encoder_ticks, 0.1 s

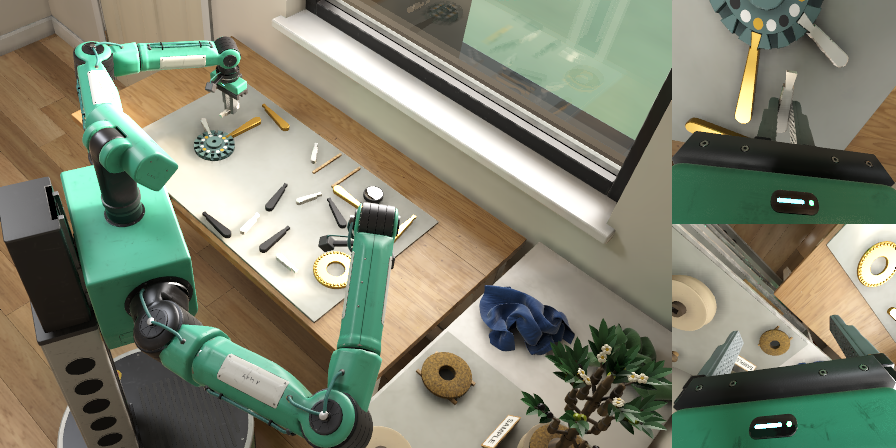R joints 116 58 -87 114 -67 106 -108, 477 -280 1111, 1 0 -100, 22 98 1, 110. L joints 100 90 -107 92 89 -82 31, 460 661 850, 1 1 -100, -49 87 0, 15. Torso joints 549. Base. Camera 13 -1039 2317, 29 59 -75, 92 -38 6
3364,2705,1053,3342,1280,3250,823,110,3189,3076,826,3097,3061,1115,2405,15,549,0,0,2048

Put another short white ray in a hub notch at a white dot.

3363,2704,1053,3341,1280,3249,822,110,3165,3092,823,3149,3051,1136,2592,9,549,0,0,2048
